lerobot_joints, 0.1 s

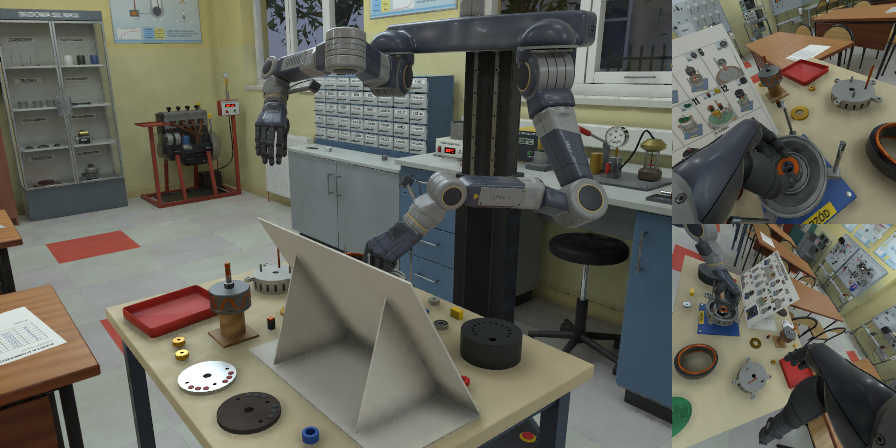R joints -10 103 94 111 -74 -108 -132, 382 -350 1133, 0 0 -100, 82 57 0, 96, tips 15 -12 123, 21 106 124, 4 106 125, -13 107 122, -28 104 102. L joints 47 29 -84 94 39 -56 19, 450 4 915, -17 -33 -93, -91 42 2, 13, tips 14 -27 125, 16 -65 126, 7 -45 63, -10 -43 56, -22 -41 51. Torso joints 698. Base. Camera 1386 669 1360, -74 -62 -28, -63 77 -3
{"right_j1.pos": -10.3, "right_j2.pos": 102.6, "right_j3.pos": 93.5, "right_j4.pos": 111.4, "right_j5.pos": -73.6, "right_j6.pos": -108.3, "right_j7.pos": -132.5, "right_grip.pos": 100, "right_thumb_x.pos": 15.0, "right_thumb_y.pos": -12.1, "right_thumb_z.pos": 123.1, "right_index_x.pos": 21.1, "right_index_y.pos": 105.7, "right_index_z.pos": 124.2, "right_middle_x.pos": 3.9, "right_middle_y.pos": 106.3, "right_middle_z.pos": 125.3, "right_ring_x.pos": -12.5, "right_ring_y.pos": 106.7, "right_ring_z.pos": 121.6, "right_little_x.pos": -28.2, "right_little_y.pos": 104.4, "right_little_z.pos": 102.2, "left_j1.pos": 47.2, "left_j2.pos": 28.9, "left_j3.pos": -83.9, "left_j4.pos": 93.7, "left_j5.pos": 38.9, "left_j6.pos": -55.9, "left_j7.pos": 19.1, "left_grip.pos": 14, "left_thumb_x.pos": 14.0, "left_thumb_y.pos": -26.7, "left_thumb_z.pos": 124.7, "left_index_x.pos": 16.1, "left_index_y.pos": -64.9, "left_index_z.pos": 125.6, "left_middle_x.pos": 6.7, "left_middle_y.pos": -44.5, "left_middle_z.pos": 63.2, "left_ring_x.pos": -9.8, "left_ring_y.pos": -43.4, "left_ring_z.pos": 55.8, "left_little_x.pos": -21.8, "left_little_y.pos": -41.4, "left_little_z.pos": 51.1, "t1.pos": 698.2, "forward.pos": 0.0, "left.pos": 0.0, "turn_left.pos": 0.0}

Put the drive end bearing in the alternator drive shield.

{"right_j1.pos": -10.3, "right_j2.pos": 102.6, "right_j3.pos": 93.5, "right_j4.pos": 111.4, "right_j5.pos": -73.6, "right_j6.pos": -108.3, "right_j7.pos": -132.5, "right_grip.pos": 100, "right_thumb_x.pos": 14.9, "right_thumb_y.pos": -12.0, "right_thumb_z.pos": 123.1, "right_index_x.pos": 21.1, "right_index_y.pos": 105.6, "right_index_z.pos": 124.3, "right_middle_x.pos": 3.9, "right_middle_y.pos": 106.3, "right_middle_z.pos": 125.3, "right_ring_x.pos": -12.6, "right_ring_y.pos": 106.7, "right_ring_z.pos": 121.6, "right_little_x.pos": -28.2, "right_little_y.pos": 104.3, "right_little_z.pos": 102.2, "left_j1.pos": 47.2, "left_j2.pos": 28.6, "left_j3.pos": -83.8, "left_j4.pos": 92.6, "left_j5.pos": 39.9, "left_j6.pos": -55.2, "left_j7.pos": 18.4, "left_grip.pos": 0, "left_thumb_x.pos": 16.6, "left_thumb_y.pos": -45.1, "left_thumb_z.pos": 119.5, "left_index_x.pos": 18.3, "left_index_y.pos": -47.6, "left_index_z.pos": 119.7, "left_middle_x.pos": 6.7, "left_middle_y.pos": -44.6, "left_middle_z.pos": 63.2, "left_ring_x.pos": -9.9, "left_ring_y.pos": -43.6, "left_ring_z.pos": 55.4, "left_little_x.pos": -21.4, "left_little_y.pos": -41.4, "left_little_z.pos": 51.1, "t1.pos": 698.2, "forward.pos": -0.2, "left.pos": 0.0, "turn_left.pos": 0.0}
